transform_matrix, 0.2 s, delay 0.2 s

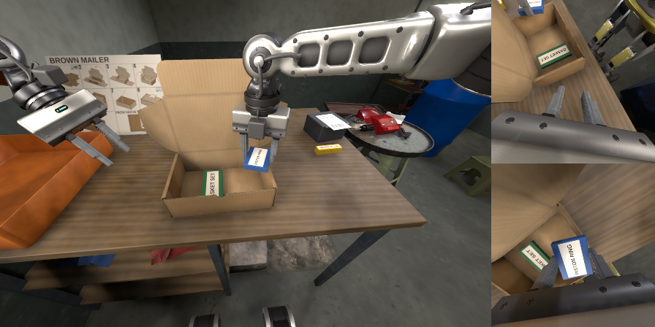R 433 -67 118, 0 0 -100, -35 -94 0, 57. L 423 248 154, -18 -55 -82, -81 56 -19, 33. Base. Head -5 42. Camera 123 -7 375, 74 -7 -67, -9 -100 0
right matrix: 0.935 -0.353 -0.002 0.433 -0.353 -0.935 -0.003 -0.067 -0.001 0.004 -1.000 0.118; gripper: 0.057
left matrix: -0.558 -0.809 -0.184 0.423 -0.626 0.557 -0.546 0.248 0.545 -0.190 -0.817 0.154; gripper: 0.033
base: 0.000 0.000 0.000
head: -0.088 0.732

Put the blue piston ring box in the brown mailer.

right matrix: 1.000 -0.004 -0.001 0.434 -0.004 -1.000 0.002 0.037 -0.001 -0.002 -1.000 0.112; gripper: 0.047
left matrix: -0.558 -0.809 -0.184 0.423 -0.625 0.556 -0.547 0.248 0.545 -0.190 -0.816 0.154
head: -0.087 0.731
